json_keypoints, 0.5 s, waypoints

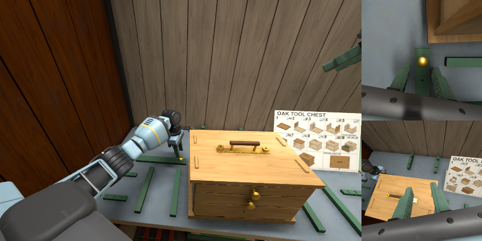R 662 -103 534, 46 51 -72, 75 -67 0, 34. L 604 337 74, 5 -18 -98, -98 -22 -1, 42. Base. Head 30 31. Camera 124 46 600, 74 44 -51, 51 -86 0
{"right": {"points": [606.4, -165.0, 620.7, 641.7, -85.1, 534.0, 682.2, -121.3, 534.2]}, "left": {"points": [598.4, 358.1, 191.4, 573.9, 329.9, 73.2, 634.8, 343.4, 73.8]}, "base": [0.0, 0.0, 0.000], "head": [0.532, 0.537]}

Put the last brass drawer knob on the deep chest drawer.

{"right": {"points": [607.0, -165.3, 619.4, 642.3, -85.4, 532.7, 682.7, -121.6, 532.8]}, "left": {"points": [596.7, 352.6, 170.1, 575.5, 324.6, 51.7, 632.2, 338.2, 52.7]}, "base": [-0.7, -0.5, 0.000], "head": [0.530, 0.538]}
